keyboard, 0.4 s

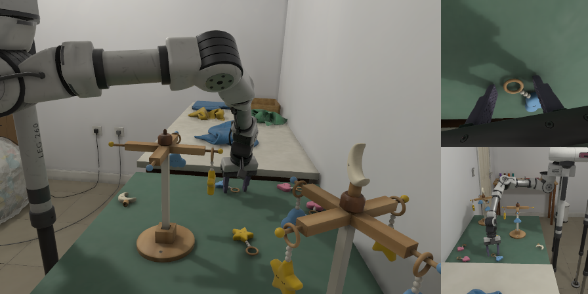R 70 439 929, -6 95 30, -97 1 -24, 58. Base. Camera 456, 1 30 95, 100 -5 0

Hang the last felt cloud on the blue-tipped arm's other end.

> d1 x42
